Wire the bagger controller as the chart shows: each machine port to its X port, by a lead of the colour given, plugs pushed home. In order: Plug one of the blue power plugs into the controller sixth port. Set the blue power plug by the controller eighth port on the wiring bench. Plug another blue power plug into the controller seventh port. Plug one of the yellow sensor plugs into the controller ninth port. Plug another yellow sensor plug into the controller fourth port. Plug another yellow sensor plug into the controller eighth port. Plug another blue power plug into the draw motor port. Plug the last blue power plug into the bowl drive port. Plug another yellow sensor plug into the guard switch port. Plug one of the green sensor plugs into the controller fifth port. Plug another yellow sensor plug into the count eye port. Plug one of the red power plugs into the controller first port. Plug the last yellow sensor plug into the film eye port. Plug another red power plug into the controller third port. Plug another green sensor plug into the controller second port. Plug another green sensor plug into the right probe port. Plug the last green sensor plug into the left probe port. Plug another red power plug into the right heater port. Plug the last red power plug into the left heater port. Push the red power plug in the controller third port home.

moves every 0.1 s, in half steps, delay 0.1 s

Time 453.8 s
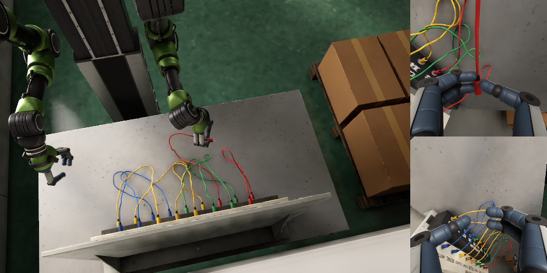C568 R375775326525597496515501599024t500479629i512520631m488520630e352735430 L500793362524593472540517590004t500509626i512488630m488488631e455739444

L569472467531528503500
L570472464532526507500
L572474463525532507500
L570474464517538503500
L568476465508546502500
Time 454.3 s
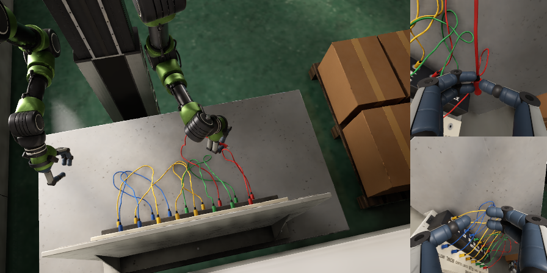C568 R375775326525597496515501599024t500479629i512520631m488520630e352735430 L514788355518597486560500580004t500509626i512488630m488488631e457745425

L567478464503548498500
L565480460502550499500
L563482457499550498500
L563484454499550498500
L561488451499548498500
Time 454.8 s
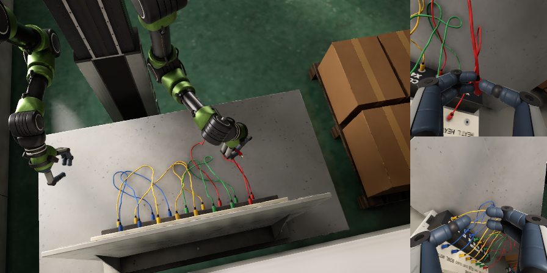C568 R375775326525597496515501599024t500479629i512520631m488520630e352735430 L528783347512598485583498555004t500509626i512488630m488488631e460747415

L559492448501548497500
L555496443501548497500
L556500433501548497500
L558506419500546500500
L557514410500534500500
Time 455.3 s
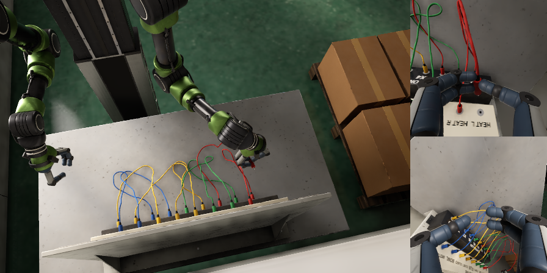C568 R375775326525597496515501599024t500479629i512520631m488520630e352735430 L540782335507598483597498523004t500509626i512488630m488488631e466747406

L555520407499520498500
L544524416
L533524429
L521522446
L514518461
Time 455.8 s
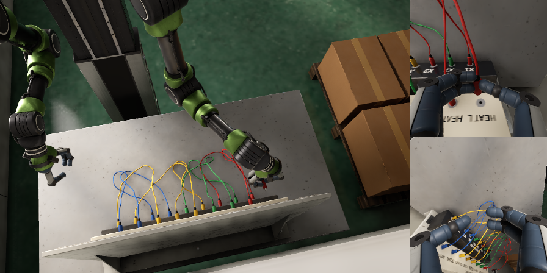C568 R375775326525597496515501599024t500479629i512520631m488520630e352735430 L551787317504598482600497508004t500509626i512488630m488488631e477746392

L507512478
hold
L499500498
hold
hold
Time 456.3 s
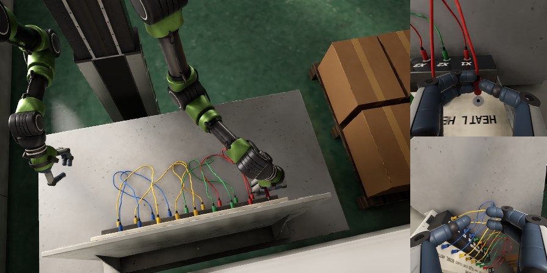C568 R375775326525597496515501599024t500479629i512520631m488520630e352735430 L553789311504598482600497508004t500509626i512488630m488488631e480745388

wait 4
L500496500
L499496496
L500496490499498503500
L501496487
L501496487499496503500
L502496489
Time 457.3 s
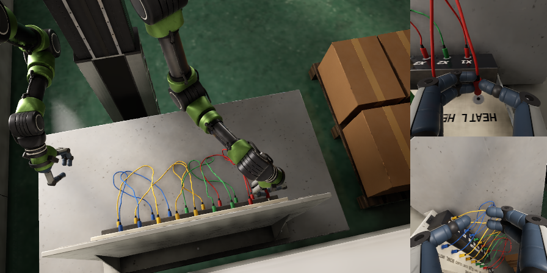C568 R375775326525597496515501599024t500479629i512520631m488520630e352735430 L553789310504598482600498509004t500509626i512488630m488488631e481744387

L500498490
L500498490
L500496490
L500496490
L502496489
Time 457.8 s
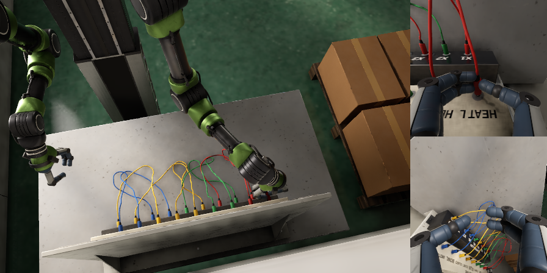C568 R375775326525597496515501599024t500479629i512520631m488520630e352735430 L553789307503598482599499510004t500509626i512488630m488488631e482744384

L503496486
L503496486
L501496487
hold
hold
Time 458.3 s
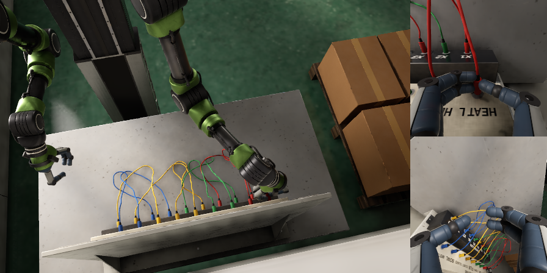C568 R375775326525597495515501599024t500479629i512520631m488520630e351735430 L554789307503598482599499510004t500509626i512489630m488488631e483743383

L501496487
L501494484
L502494479
L503492476
L504492473
hold
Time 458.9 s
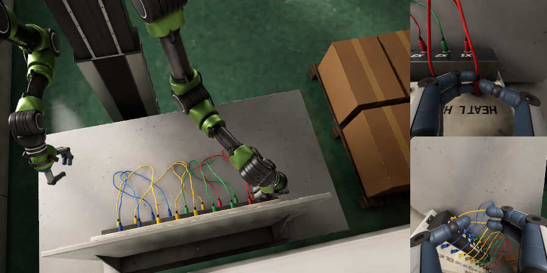C568 R375774327525597495515501599024t500479629i512520631m488520630e351735430 L554788305503598482599499510004t500509626i512488630m488488632e484743382

L502494482
hold
hold
hold
R514498485500504500500 L500494493t500487492i500512493m500515491
R529494475501510497500 L497494502t500496497i500505496m500507494
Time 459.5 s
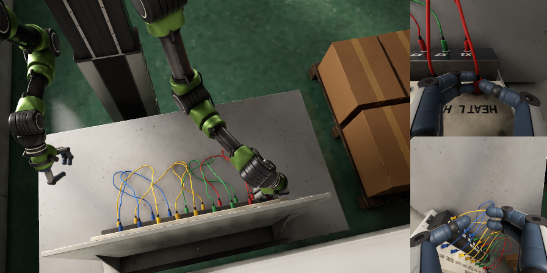C568 R375774327525597495515501599024t500479629i512520631m488520630e352735430 L554788305503598482599499510004t500509626i512488630m488488631e484743382

R541492467499518496500 L498494504t500507502i500496500m500497498
R545492467499526491500 Lt500512503i500492501m500492499
R546490468498532489500 Lt500512503i500491501m500491500
R547488473498538489500 L497494507m500494501
R548486472495540489500 L495482513t500502501i500498500
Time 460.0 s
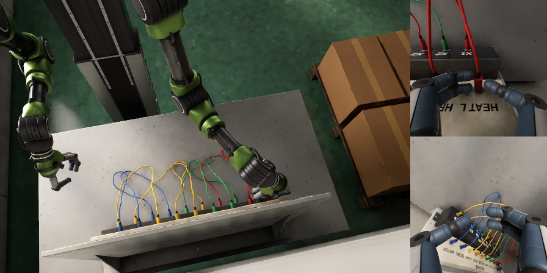C568 R383773320528596492528500596024t500479629i512520631m488520630e345738422 L554788305503598482600499510020t500519629i512482630m488482630e483743383

R552488469495542489500 L490466521
R554488465494542487500 L478446525
R556488464492544488500 L463434528497500499500
R554488465493544490500 L435430522494498499500
R555486467493544490500 L411432515493496500500
